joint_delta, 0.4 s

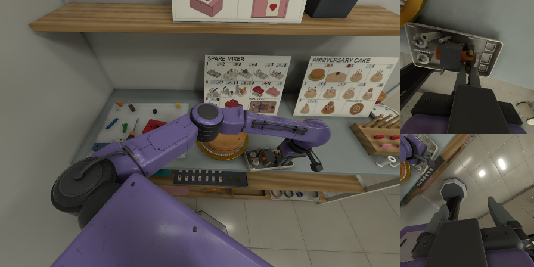R joints 162 74 57 118 8 -152 109, 341 -319 375, 0 0 -100, 0 -100 0, 94. L joints 84 -11 85 53 -61 -100 133, 511 -129 53, -1 0 -100, 60 -80 0, 11. Torso joints 780. Base. Head 31 55. Camera 111 37 625, 49 29 -82, 52 -86 0

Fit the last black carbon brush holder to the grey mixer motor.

R501500500500501499501500 L500502498503501501501489 B500500500 E499500
